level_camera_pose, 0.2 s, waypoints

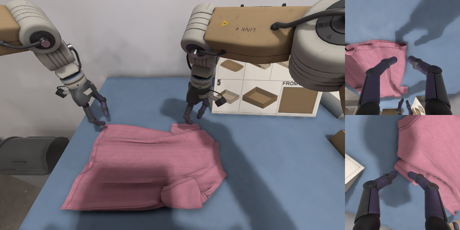R 81 387 366, 0 100 0, -76 0 -65, 23, tips 0 -20 146, 0 19 147. L -244 386 369, 20 98 0, 1 -1 100, 23, tips 0 20 146, 0 -20 146. Base. Head 0 45. Camera 1244, 0 71 70, 100 0 0
R520597342500600500424500435023t500500500i500500500 L439597342520598500501499600023t500500500i500500500 B500500500 E500500

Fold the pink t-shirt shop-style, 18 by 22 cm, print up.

Ri500501500
